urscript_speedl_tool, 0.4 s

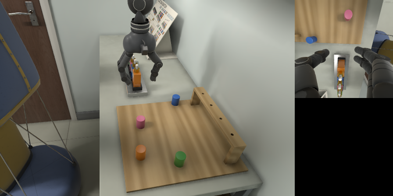R -11 388 616, 1 100 0, -98 1 -18, 75, tips 0 -56 177, 15 41 178, -15 42 178. Base. Camera 531, 3 62 78, 100 -5 0

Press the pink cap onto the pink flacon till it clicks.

speedl(in_tool([0.112, 0.008, 0.040, 0.00, 0.00, 0.00]), a=5)
rq_move(172)
set_thumb([0.000, 0.035, 0.000])
set_index([0.000, -0.008, 0.000])
set_middle([0.000, -0.014, 0.000])
set_base([0.000, 0.000, 0.000])
